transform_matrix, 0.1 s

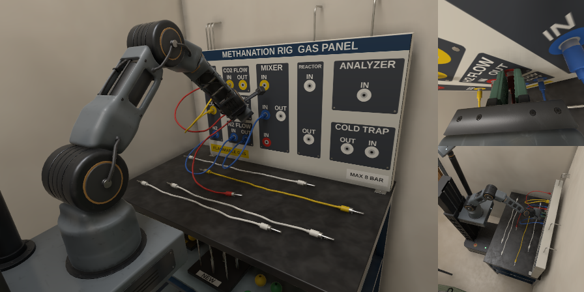R 733 66 226, 87 30 -40, -4 -76 -64, 15. Base. Camera -157 -483 485, 74 57 -35, 58 -81 -10
matrix: 0.498 -0.038 0.867 0.733 -0.572 -0.765 0.295 0.066 0.652 -0.643 -0.402 0.226; gripper: 0.015
base: 0.000 0.000 0.000

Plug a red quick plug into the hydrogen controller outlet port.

matrix: 0.496 -0.037 0.867 0.731 -0.573 -0.764 0.295 0.066 0.652 -0.644 -0.401 0.227; gripper: 0.030
